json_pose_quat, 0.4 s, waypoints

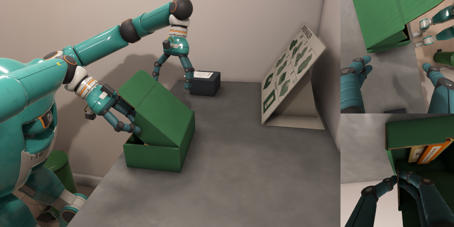R 534 -96 974, 74 0 -67, 4 100 5, 0, tips 0 -6 145, 12 8 145, -12 7 146. L 569 171 1005, -14 -27 -95, -95 31 5, 112, tips 0 65 145, 12 -64 147, -12 -64 147. Base. Camera 784 -684 1321, -23 87 -44, 97 22 -7
{"right": {"position": [0.534, -0.096, 0.974], "rotation": [0.406, 0.030, 0.913, 0.014], "gripper": 0.000, "thumb": [0.000, -0.006, 0.145], "index": [0.012, 0.008, 0.145], "middle": [-0.012, 0.007, 0.146]}, "left": {"position": [0.569, 0.171, 1.005], "rotation": [0.140, 0.584, -0.797, 0.068], "gripper": 0.112, "thumb": [0.000, 0.065, 0.145], "index": [0.012, -0.064, 0.147], "middle": [-0.012, -0.064, 0.147]}, "base": [0.000, 0.000, 0.000]}

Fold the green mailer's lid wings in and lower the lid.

{"right": {"position": [0.534, -0.096, 0.973], "rotation": [0.406, 0.031, 0.913, 0.014], "thumb": [0.000, 0.019, 0.130], "index": [0.012, -0.014, 0.132], "middle": [-0.012, -0.020, 0.129]}, "left": {"position": [0.601, 0.157, 1.006], "rotation": [0.331, 0.742, -0.576, 0.088]}}
